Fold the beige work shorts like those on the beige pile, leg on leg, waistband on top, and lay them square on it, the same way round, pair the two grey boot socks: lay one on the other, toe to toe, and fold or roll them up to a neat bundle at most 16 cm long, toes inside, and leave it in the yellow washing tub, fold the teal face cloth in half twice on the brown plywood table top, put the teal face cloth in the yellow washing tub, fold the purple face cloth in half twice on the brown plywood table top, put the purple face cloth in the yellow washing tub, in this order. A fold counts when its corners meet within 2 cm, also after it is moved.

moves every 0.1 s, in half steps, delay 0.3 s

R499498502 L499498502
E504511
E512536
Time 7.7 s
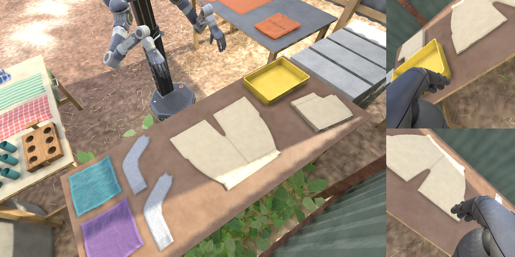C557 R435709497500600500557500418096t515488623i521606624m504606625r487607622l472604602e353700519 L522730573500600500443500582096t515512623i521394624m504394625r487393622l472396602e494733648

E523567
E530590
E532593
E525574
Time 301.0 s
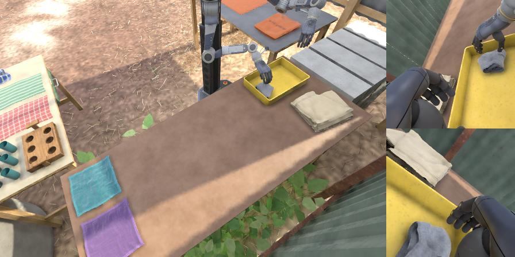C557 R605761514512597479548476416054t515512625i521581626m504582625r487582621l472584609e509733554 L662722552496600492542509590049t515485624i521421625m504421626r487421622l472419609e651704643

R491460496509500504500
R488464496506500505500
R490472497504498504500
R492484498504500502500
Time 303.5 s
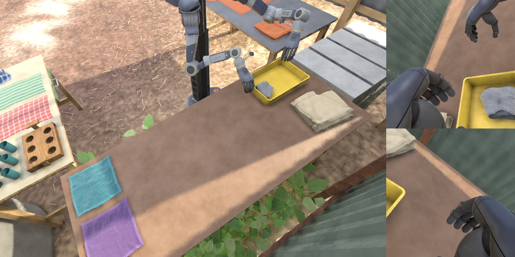C557 R563748481506599488546486412054t515512625i521581626m504582625r487582621l472584609e473730517 L623722517495600492546509588049t515485624i521421625m504421626r487421622l472419609e616704608

B496435491
B496433491
B496431491
B496429491
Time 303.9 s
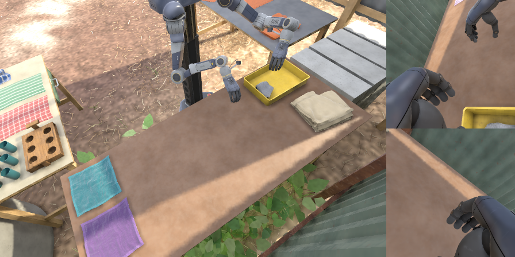C557 R538748462506599488543486411054t515512625i521581626m504582625r487582621l472584609e450730501 L600722497495600492548509587049t515485624i521421625m504421626r487421622l472419609e595704588

B496428491
B496428490
B496427490
B495427490
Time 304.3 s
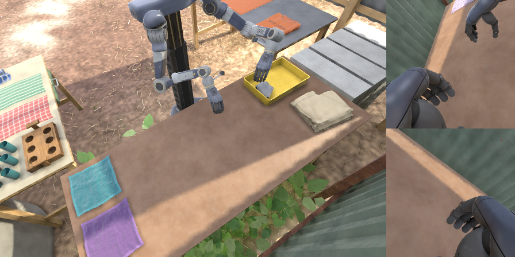C557 R510748442506599487541486410054t515512625i521581626m504582625r487582621l472584609e422730483 L572722475495600492550509586049t515485624i521421625m504421626r487421622l472419609e570704567

B495427491
B495427491
B496428491
B496429490
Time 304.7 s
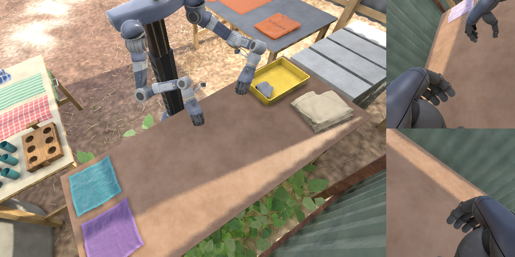C557 R483748424505599487538486409054t515512625i521581626m504582625r487582621l472584609e401730470 L547722456495600493553509584049t515485624i521421625m504421626r487421622l472419609e551704550

B496430490
B496431491
B496433492
B496435492
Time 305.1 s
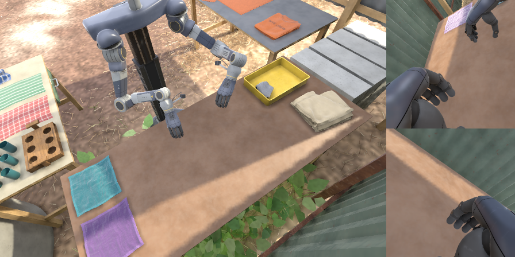C557 R450748403505599487535486407054t515512625i521581626m504582625r487582621l472584609e365730449 L514722432494600493555509583049t515485624i521421625m504421626r487421622l472419609e518704524

B496438491
B496441492
B497444492
B497446493
